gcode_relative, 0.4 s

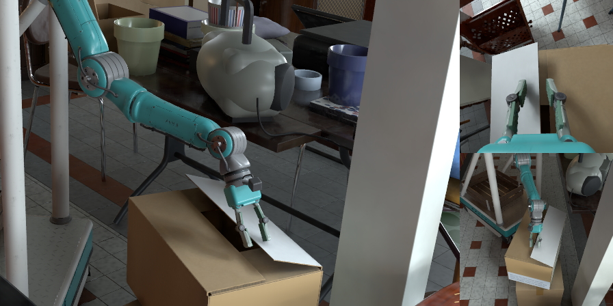R 916 -437 608, 36 -42 -83, -87 -47 -14, 37. Camera 804 -1916 1426, 2 92 -38, 100 1 8

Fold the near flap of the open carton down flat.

G91 G1 X-3.5 Y-1.8 Z-32.7 A-4.4 B7.5 C-0.2 S37.0
